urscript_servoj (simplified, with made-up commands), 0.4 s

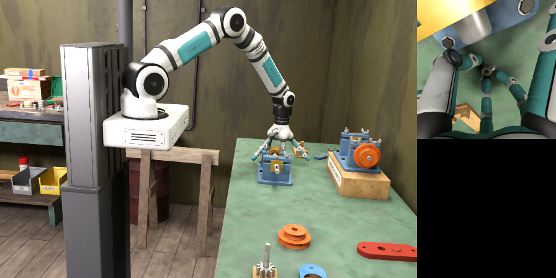R joints -41 52 86 0 42 -62, 514 395 16, 0 -1 -100, -22 97 -1, 34, tips 0 -25 147, 112 -36 130, 15 20 147, -15 20 146, -113 -37 129. Torso joints 755. Base. Camera 383 -1161 528, -10 96 -28, 99 11 4
servoj([-0.7150, 0.9135, 1.5038, -0.0036, 0.7285, -1.0785])
rq_move(200)
set_thumb([0.000, -0.025, 0.147])
set_index([0.112, -0.036, 0.130])
set_middle([0.015, 0.020, 0.147])
set_ring([-0.015, 0.020, 0.146])
set_little([-0.113, -0.037, 0.129])
set_torso([0.755])
set_base([0.000, 0.000, 0.0000])

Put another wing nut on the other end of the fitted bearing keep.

servoj([-0.7155, 0.9179, 1.5036, -0.0038, 0.7217, -1.0778])
rq_move(216)
set_thumb([0.000, -0.020, 0.147])
set_index([0.113, -0.037, 0.130])
set_middle([0.012, 0.016, 0.147])
set_ring([-0.012, 0.016, 0.146])
set_base([0.000, 0.000, -0.0003])
